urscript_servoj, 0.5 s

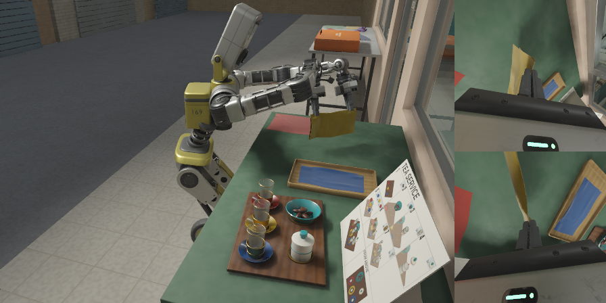R joints 109 5 -92 81 96 -102 51, 458 -1 182, 17 -22 -96, 36 -89 27, 2. L joints 90 16 -65 52 -94 84 57, 631 70 180, 24 -40 -88, 33 -82 46, 2. Torso joints 291. Base. Camera 101 -1522 755, -2 89 -45, 100 3 0
servoj([1.9040, 0.0884, -1.6075, 1.4065, 1.6685, -1.7880, 0.8924]) # right
rq_move(251) # right
servoj([1.5745, 0.2797, -1.1418, 0.9011, -1.6366, 1.4632, 1.0009]) # left
rq_move(251) # left
set_torso([0.291])
set_base([0.000, 0.000, 0.0000])

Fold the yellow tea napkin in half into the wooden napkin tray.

servoj([1.9162, 0.0566, -1.6364, 1.3402, 1.6783, -1.7759, 0.9033]) # right
rq_move(253) # right
servoj([1.6001, 0.2056, -1.1400, 0.7415, -1.6275, 1.4608, 0.8768]) # left
set_torso([0.290])
set_base([0.000, 0.000, -0.0003])
